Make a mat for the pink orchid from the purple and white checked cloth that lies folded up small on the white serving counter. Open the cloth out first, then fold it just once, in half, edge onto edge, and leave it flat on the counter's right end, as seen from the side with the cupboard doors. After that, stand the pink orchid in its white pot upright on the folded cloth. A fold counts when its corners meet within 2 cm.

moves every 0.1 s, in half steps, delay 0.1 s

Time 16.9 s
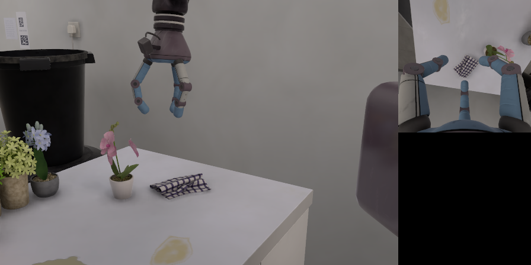C516 R487544449493599488446506584068t500458647i536521647m464521647e503483434

R554498562497532499500
R530500534
R508500510500506500500
R500500500
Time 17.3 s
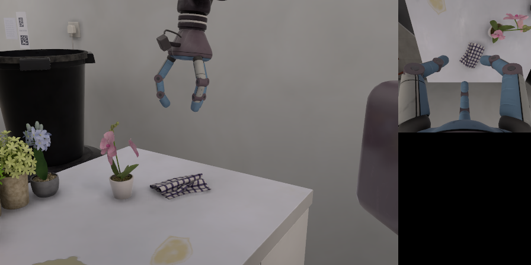C516 R493544456492599488456508589069t500458647i536521647m463521646e510483441

hold
hold
hold
R500508500e500508500
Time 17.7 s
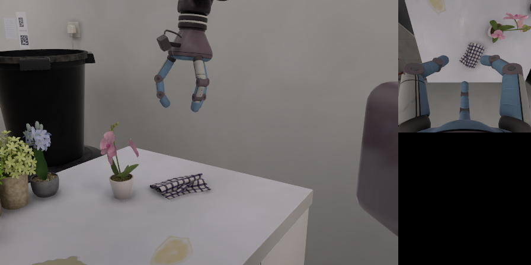C516 R493544456491599488456507589069t500458647i536521647m463521646e510483441

R500522500e500522500
R500540500e500538500
R500556500e497550499
R500568500e497554497
